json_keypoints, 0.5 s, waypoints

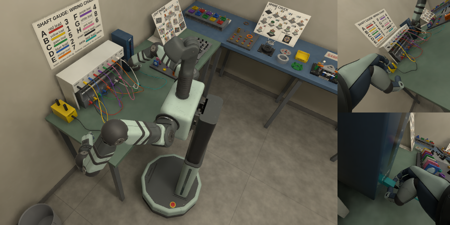R 573 -501 891, 50 -14 -85, -22 -97 3, 7, tips 15 25 91, 15 51 92, 6 38 53, -8 36 47. L 391 300 1101, 5 -41 -91, -67 66 -33, 13, tips 14 -21 90, 14 -58 91, 5 -36 63, -8 -34 56. Base. Camera -81 738 2106, 15 -60 -79, -93 -35 8
{"right": {"points": [512.7, -483.7, 993.2, 575.9, -487.7, 890.4, 570.0, -513.7, 891.3], "thumb": [14.9, 25.2, 90.7], "index": [14.9, 51.0, 92.2], "middle": [5.6, 37.7, 53.0], "ring": [-8.4, 36.1, 46.6]}, "left": {"points": [385.3, 349.7, 1210.7, 380.1, 311.3, 1095.9, 402.6, 289.4, 1107.1], "thumb": [14.3, -21.3, 90.5], "index": [14.4, -58.0, 91.1], "middle": [4.9, -36.5, 62.6], "ring": [-8.3, -33.8, 55.7]}, "base": [0.0, 0.0, 0.000]}

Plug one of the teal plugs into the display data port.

{"right": {"points": [521.0, -482.7, 993.8, 584.3, -489.5, 891.6, 580.0, -509.0, 892.2], "thumb": [18.4, 44.1, 80.7], "index": [19.1, 32.9, 79.9], "middle": [5.7, 37.8, 52.9], "ring": [-8.4, 35.8, 46.8]}, "left": {"points": [386.7, 349.8, 1210.1, 381.3, 311.4, 1095.3, 403.8, 289.5, 1106.4], "thumb": [14.5, -20.5, 90.2], "index": [14.3, -57.5, 91.3], "middle": [5.4, -36.5, 62.5], "ring": [-8.3, -34.0, 55.2]}}
